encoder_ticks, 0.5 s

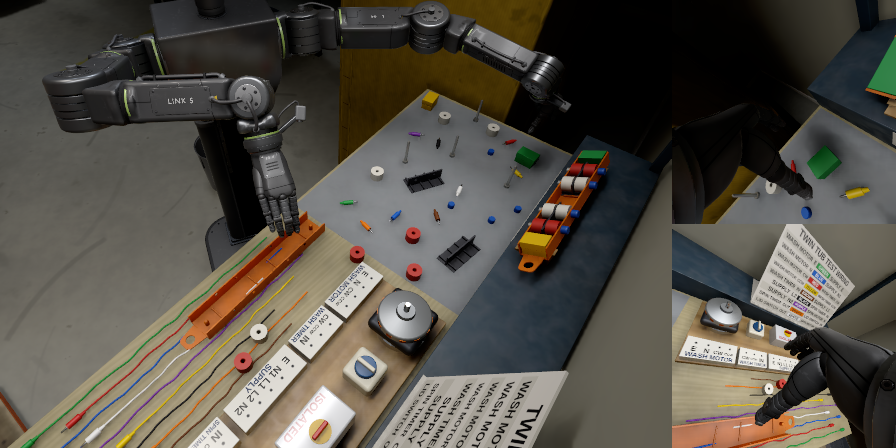R joints 112 16 -95 87 76 -80 73, 574 13 1145, 0 0 -100, 100 0 0, 81, tips 13 -10 103, 18 89 104, 3 90 105, -11 90 102, -24 88 86. L joints 105 72 -117 44 65 -79 85, 408 762 1006, 0 0 -100, 33 -95 0, 81, tips 13 9 104, 20 -86 105, 5 -88 105, -9 -34 56, -18 -32 51. Torso joints 729. Base. Camera 1072 -80 1748, -57 22 -79, 35 94 1
3323,2229,969,3038,2911,1132,2878,81,13,-10,103,18,89,104,3,90,105,-11,90,102,-24,88,86,3247,2871,712,2550,2792,1149,3012,81,13,9,104,20,-86,105,5,-88,105,-9,-34,56,-18,-32,51,729,0,0,2048

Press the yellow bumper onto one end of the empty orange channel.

3317,2230,975,3039,2905,1128,2877,81,13,-10,103,18,89,104,3,90,105,-11,90,102,-24,88,86,3101,2842,698,2508,2872,1262,3063,54,13,-7,105,20,-71,106,5,-72,105,-9,-34,56,-18,-32,50,729,0,0,2048
